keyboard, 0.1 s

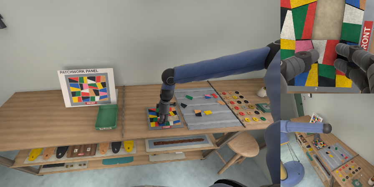R 152 711 460, 0 100 0, 6 0 -100, 26, tips 0 -25 177, 15 23 178, -15 23 178. Base. Head -5 45. Camera 737, 0 71 71, 100 0 0

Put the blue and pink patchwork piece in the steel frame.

> r5 x1
